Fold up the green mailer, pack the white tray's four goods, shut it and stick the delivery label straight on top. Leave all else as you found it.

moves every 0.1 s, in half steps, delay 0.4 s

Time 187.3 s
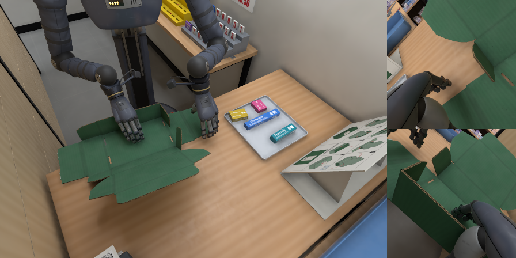C553 R450683386508599487556485419096t515489623i521605624m504607625r487607622l472603603e368658455 L513678389493599514458484589096t515512623i521396625m504394625r487394622l472397603e532649477

L488508524504490501500m500503501
L488508524504490501500m500505502
Rt500499500 L486508527504492501500m500507502
L486508527504490501500i500499500m499512503
Rt500499500 L485508527505490503500i500498499m499515503
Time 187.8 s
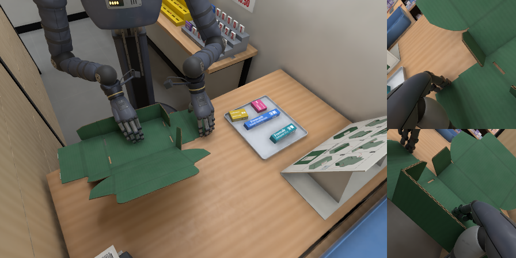C553 R450683386508599487556485419096t515489623i521605624m504607625r487607622l472603603e368658455 L510680395493599512454486587096t515512623i521395624m505389624r487394622l472397603e530651483

L485508527505492503500m499517503
L489508518505494503500m499518503
Rm500491502 L496504503m500519503
L511484480i500501500m501518503
L522460464503502504500m501518503
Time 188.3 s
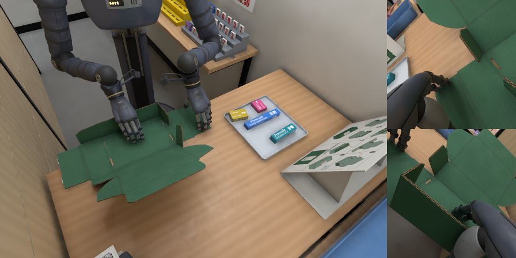C553 R451683385508599487556485419096t515488623i521605624m505608625r487607622l472603603e368658455 L507680401493599512447486584096t515512623i521394624m504385623r487394622l472397603e528652486

Rm500490503 L519450470497506509500m501512501
L512456486490510514500m500497500
Rm499489503 L508470497485516519500m500489499
Rt500501500 L504486501482518524500m500489499
L505494503480520526500
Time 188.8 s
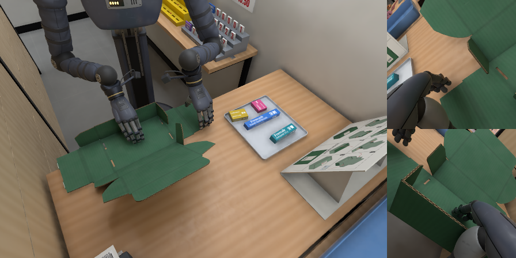C553 R451683385508599488556485419096t515488623i521605624m504608625r487607622l472603603e368659455 L509673397490599512447485584096t515512623i521395624m504406627r487394622l472397603e529651482

Rt501501500m500488503 L505496503480520526500
L505496503478520524500
L505498503478520524500
Rt500501500m500487503 L505500505480518526500
L505500505480518526500
